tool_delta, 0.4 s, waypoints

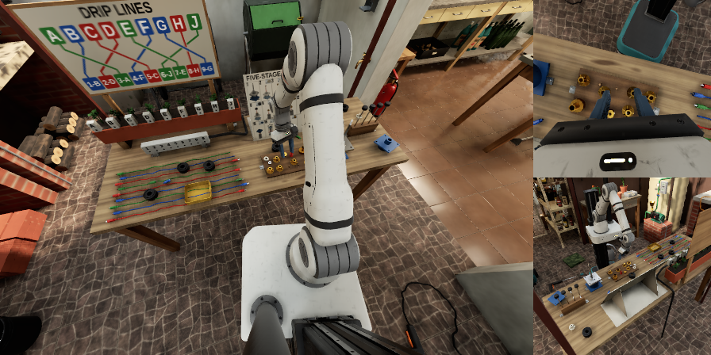R 97 652 535, 20 93 -31, -83 0 -55, 42. Base. Camera 788, 0 85 52, 100 0 0

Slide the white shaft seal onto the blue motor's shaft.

R363552530507512483500
